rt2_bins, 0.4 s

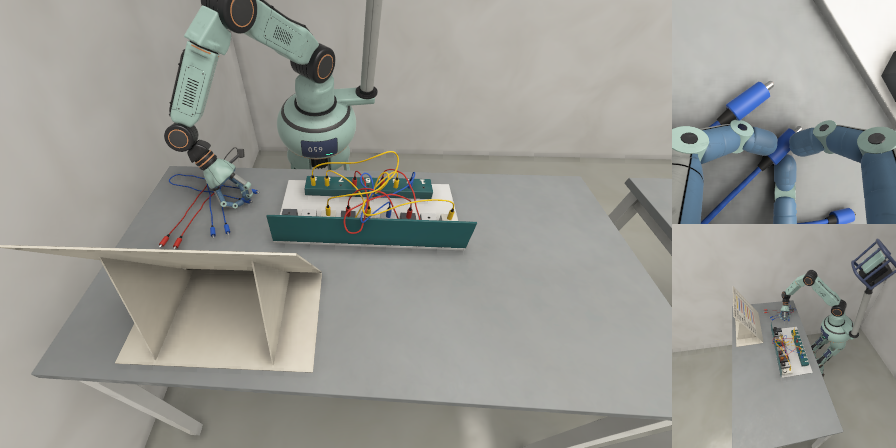R 388 -250 7, 25 53 -81, 96 0 29, 13, tips 0 -15 132, 12 7 131, -12 8 132. Base. Camera 1130 -36 688, -67 6 -74, 11 99 -2

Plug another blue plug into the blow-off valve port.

0 128 128 143 128 128 128 255 128 129 127 129 128 128 129 126 128 128 128 128
